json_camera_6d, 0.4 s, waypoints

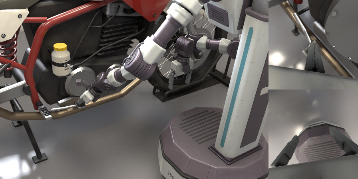R 237 -30 1851, -6 84 54, 84 -25 48, 104. L -276 66 1733, -63 45 64, 37 -54 75, 0. Camera 1333, 6 -84 -54
{"right": {"position": [0.237, -0.030, 1.851], "rotation": [-0.542, -0.480, 0.689, 0.838, -0.253, 0.483], "gripper": 0.104}, "left": {"position": [-0.276, 0.066, 1.733], "rotation": [-0.683, -0.709, -0.174, 0.375, -0.545, 0.750], "gripper": 0.000}}

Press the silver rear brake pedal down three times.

{"right": {"position": [0.236, -0.029, 1.852], "rotation": [-0.542, -0.479, 0.690, 0.838, -0.254, 0.482], "gripper": 0.104}, "left": {"position": [-0.271, 0.095, 1.748], "rotation": [-0.690, -0.705, -0.163, 0.376, -0.542, 0.752], "gripper": 0.000}}
